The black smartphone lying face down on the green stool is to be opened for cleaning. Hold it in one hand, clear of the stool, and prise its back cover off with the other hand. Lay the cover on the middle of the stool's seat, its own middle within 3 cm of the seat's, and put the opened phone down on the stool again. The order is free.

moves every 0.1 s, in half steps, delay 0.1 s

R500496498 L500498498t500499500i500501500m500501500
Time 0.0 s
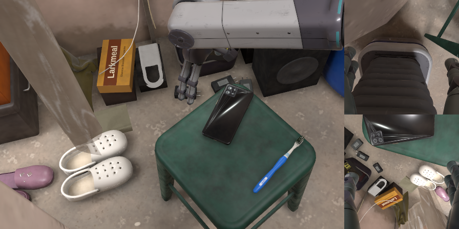C561 R498690381500600500446500416126t500425646i512574647m488574647e573599331 L464685261500600500554500584126t500575645i512426647m488426647e493624171

R502498492500508500500t500506500i500494500m500494500 L506500512506508502500t500494500i500506500m500506500e484502498
R504500484500520500500t500512500i500489500m500489500 L515506532516522506500t500488500i500512500m500512500e474504493
R507504476500532500500t500511500i500489500m500489500 L519508550524536509500t500489500i500511500m500511500e474502491
R507504474500542500500t500509499i500490499m500490499 L519504560530544513500t500491500i500511500m500511500e472502493
R509504474502552500500t500507500i500489500m500489500 L516496568534550515500t500493500i500511500m500511500e466502493
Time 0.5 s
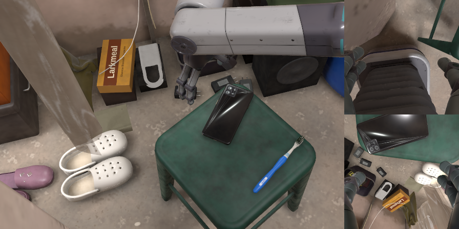C561 R499692377500600500428500430105t500438646i512560647m488560647e575601328 L468687272495599516573492568105t500562646i512440647m488440647e488625169

R509506472502558500500t500506500i500491500m500491500 L516488574536558519500t500495500i500504500m500504500e458502495
R507504472500560502500t500506500i500495500m500495500 L520480576538562521500t500494500i500504500m500504500e454500495
R507504474500564500500t500503500i500500499m500500499 L524474577541566523500t500499500i500501500m500501500e450498497
R507506474500564500500t500506501i500492500m500492500 L526466571541564525500t500495501i500509500m500509500e448496497
R507506472500564500500t500498500i500499500m500499500 L532460567541564529500t500501500i500502500m500502500e446494501
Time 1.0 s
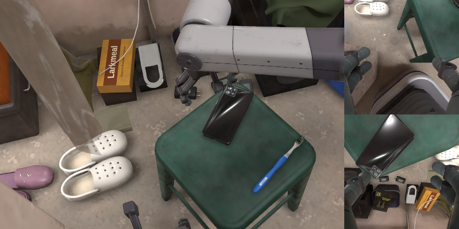C561 R501694370500600500402500482088t500446646i512551646m488551646e578607319 L474681294496585552599496513090t500555646i512448647m488448647e475625168

R509504472500562500500t500501499i500499500m500499500 L535458557539560529500t500498500e446492503
R509504472500560500500t500501499i500502500m500502500 L535456549537558527500t500486499i500510500m500510500
R507506474502554500500 L533456541535554525500t500498499i500499500m500499500
R507504476502544500500 L531458531531544523500t500495500i500504500m500504500
R507504478500536500500 L529462523528538521500t500505500i500495500m500495500
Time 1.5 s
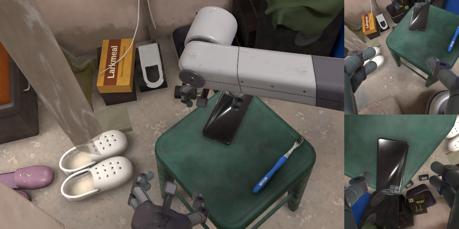C561 R503696362499600500407499538086t500448645i512550647m488550647e579613309 L484669308512562577589528463078t500548646i512453647m488453647e462622170

R506502480500526500500 L526468517522532516500
R504500488500514500500 L514480508514520510500
L506490502508508504500
R500496498
R500496498
